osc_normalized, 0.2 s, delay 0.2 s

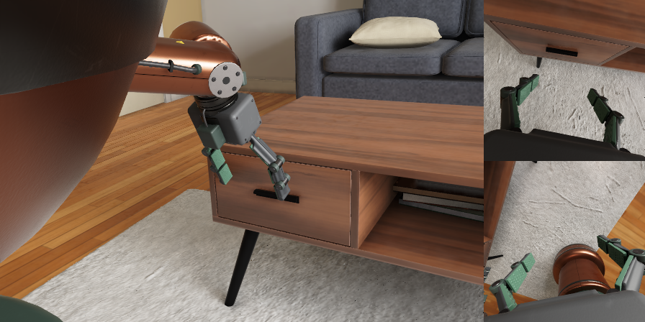R 509 7 659, 0 0 -100, 0 -100 0, 138. L 348 580 403, 32 28 -90, 63 -78 -2, 114. Camera 177 -156 713, 19 92 -33, 97 -23 -6

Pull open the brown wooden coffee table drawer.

[0.000, 0.000, 0.000, 0.000, 0.000, 0.000, -1.00, 0.005, 0.017, -0.018, -0.001, -0.010, 0.008, -0.65]
